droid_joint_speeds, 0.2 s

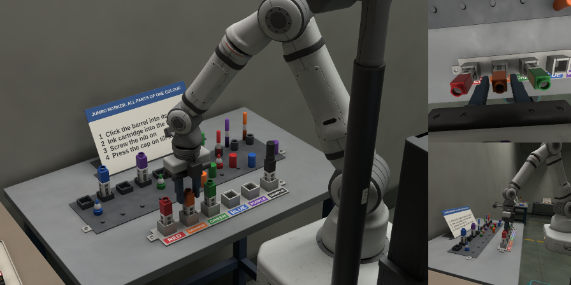R joints -33 22 124 0 34 29, 413 232 83, 0 0 -100, 7 -100 0, 37. Torso joints 490. Base. Camera -820 907 1036, 74 -45 -49, -52 -85 -1

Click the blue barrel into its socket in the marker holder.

[0.00, -0.25, -0.09, 0.00, 0.34, -0.01, 0.66, 0.000, 0.000, 0.000, 0.00]
